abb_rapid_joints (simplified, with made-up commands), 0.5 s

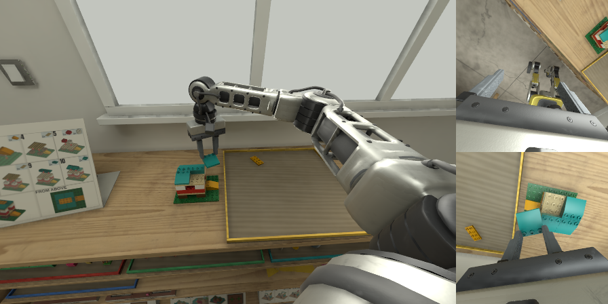R joints 92 41 -86 83 -89 96 47, 515 -228 149, 0 0 -100, 9 100 0, 40. L joints -12 141 44 100 144 -97 41, 338 221 397, 0 0 -100, 0 -100 0, 110. Torso joints 386. Base. Head -33 35. Camera 114 -48 456, 69 -45 -57, -54 -84 0
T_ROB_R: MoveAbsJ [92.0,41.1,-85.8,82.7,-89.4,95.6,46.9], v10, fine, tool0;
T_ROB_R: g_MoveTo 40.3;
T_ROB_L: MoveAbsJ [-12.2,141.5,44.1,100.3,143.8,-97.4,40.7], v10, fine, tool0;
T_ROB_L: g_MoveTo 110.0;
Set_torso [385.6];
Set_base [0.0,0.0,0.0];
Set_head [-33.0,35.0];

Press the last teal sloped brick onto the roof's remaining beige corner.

T_ROB_R: MoveAbsJ [91.0,36.4,-85.8,86.2,-89.5,94.9,77.7], v150, fine, tool0;
T_ROB_R: g_MoveTo 30.3;
